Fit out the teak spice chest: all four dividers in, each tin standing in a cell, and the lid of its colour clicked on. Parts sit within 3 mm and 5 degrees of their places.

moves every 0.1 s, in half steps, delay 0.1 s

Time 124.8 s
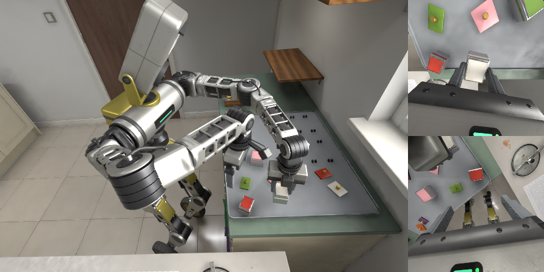C543 R519641353500600500454500411110e466579305 L557663351500600500597500475045e538604421

L493488630501528502500e533482636
L491496636501530502500e520488638
L487500637503530501500e507496637
L489502637503532501500e495502634
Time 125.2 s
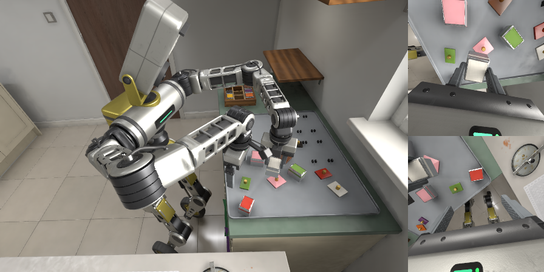C543 R519641353500600500454500411110e466579305 L556658376500600499590499457045e545600448

L490502638503532501500e482506635
L490500638501530502500e470510632
L490500638501530502500e455512634
L490502638501530502500
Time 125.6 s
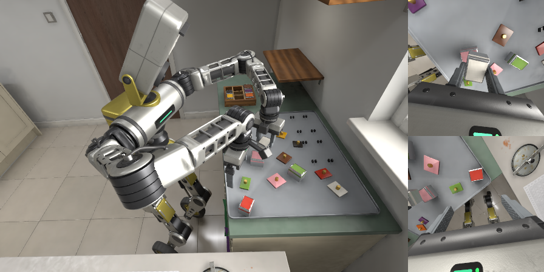C543 R519641353500600500454500411110e466579305 L553658401500600500580499440045e541601477

L490502638502532499500
L492502638502532499500
L492500638503530501500
L490500638503530501500
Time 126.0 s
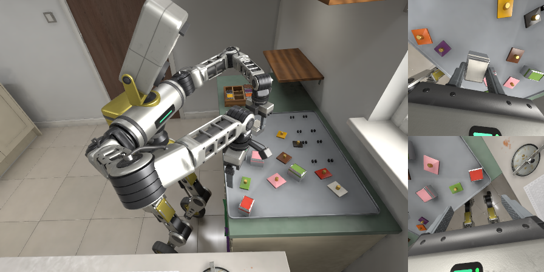C543 R519641353500600500454500411110e466579305 L551658434501600499562499422045e527606502

L489500637500532500500
L490502638500532500500
L490502638503530501500e393534550
L490502638503530501500
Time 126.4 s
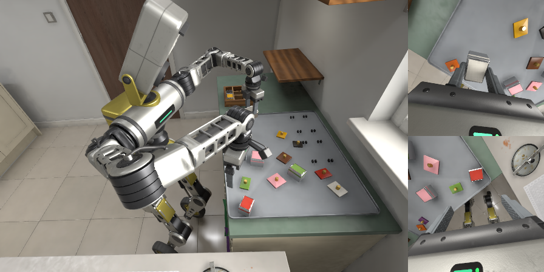C543 R519641353500600500454500411110e466579305 L549658463501600499543499410045e504612520

L489500637503530501500
L490500638503530501500
L490502638500530500500
L490502638500530500500
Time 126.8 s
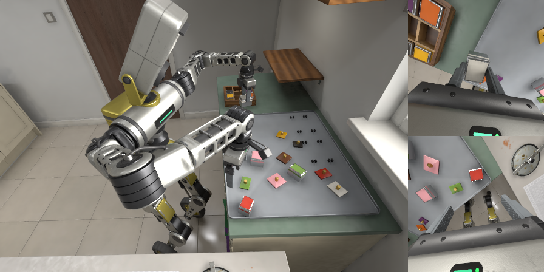C543 R519641353500600500454500411110e466579305 L547658488500600499525499403045e484617526

L490510634503530501500
L492522624503528501500
L494540588502520499500
L497548547502510499500
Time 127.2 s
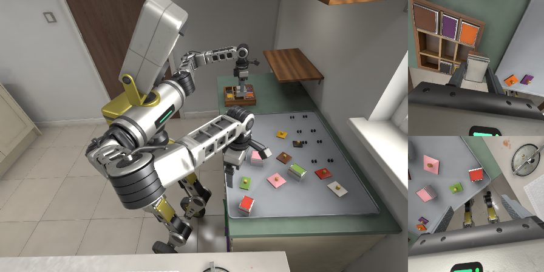C543 R519641353500600500454500411110e466579305 L544661519500600499501499400045e474618527

L499534518
L501514506
hold
hold
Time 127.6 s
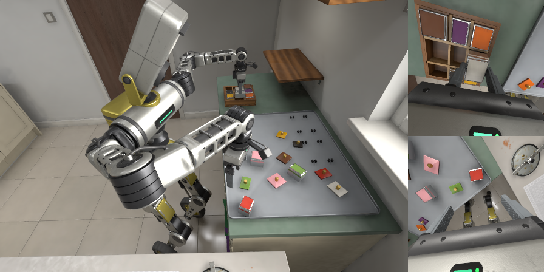C543 R519641353500600500454500411110e466579305 L544668525500600500496500400045e472618527

L498504501
L498510501500502500500
L498516501
L500518500
